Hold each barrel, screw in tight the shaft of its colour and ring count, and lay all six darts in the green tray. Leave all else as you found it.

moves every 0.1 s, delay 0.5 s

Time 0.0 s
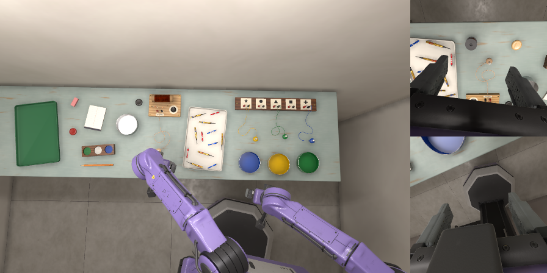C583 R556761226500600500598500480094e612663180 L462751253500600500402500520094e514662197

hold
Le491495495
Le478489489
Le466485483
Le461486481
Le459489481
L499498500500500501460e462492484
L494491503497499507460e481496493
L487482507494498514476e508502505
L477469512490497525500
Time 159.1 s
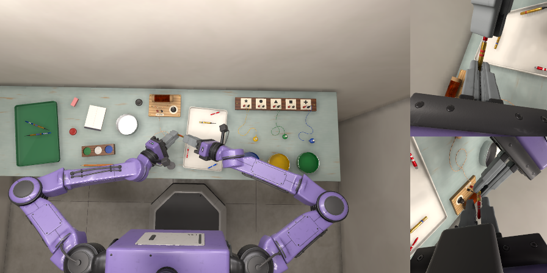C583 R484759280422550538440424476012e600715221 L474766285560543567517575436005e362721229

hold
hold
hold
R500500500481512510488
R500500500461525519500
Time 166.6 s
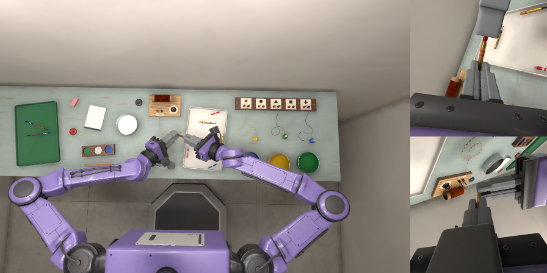C583 R484759280422550538438448441004e600712222 L474766285560543567517575436005e362721229

R500499500447535526500
R500500500447534526500
R500500500447534526500e500510497
R500500500447534527500
R501500500447534526500
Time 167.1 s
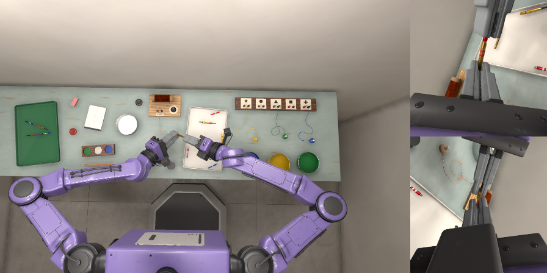C583 R484759280422550537464415538004e600718220 L474766285560543567517575436005e362721229

R501500500447534526500
R500500500447534526500
R500500500447535526500e500508497
R500500499447534526500
R500500499447534526500
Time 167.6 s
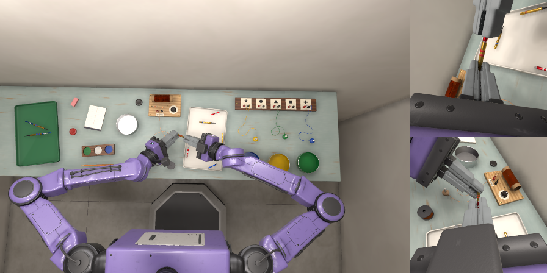C583 R484759280422550537530478593004e600721219 L474766285560543567517575436005e362721229

R500500500447534527500
R500500500447534527500e500508497
R500499500447534526500
R501499499447534526500
R500499500447534526500
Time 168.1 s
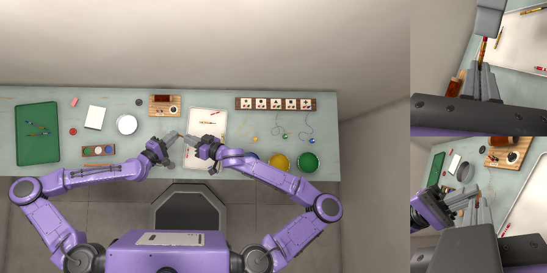C583 R484759280422550537562559551004e600724218 L475766285560543567517575436005e363721229

R500500500447535527500e499508497
R500500500450533525500
R501500499467522517500
R501500500485510508500
hold
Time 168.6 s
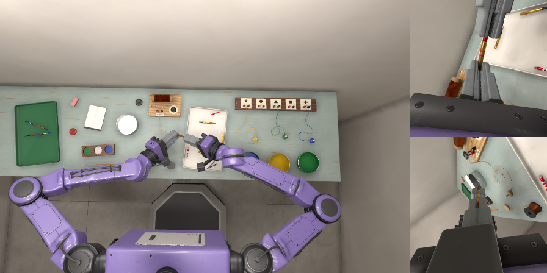C583 R484759280422550537524579444004e600727218 L475766285560543567517575436005e362721229

hold
hold
R500499499520487490510
R500499499539475480508
R500499499551467474500e501496501
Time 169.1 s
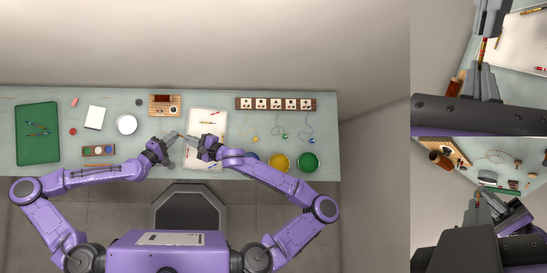C583 R484759280422550538480537409004e600729217 L475766285560543567517575436005e362721229

R500500500552466474500
R500501500552466474500
R500500500553466474500
R500499500553466474500e501495501
R500500500553466473500
R500501500553466473500
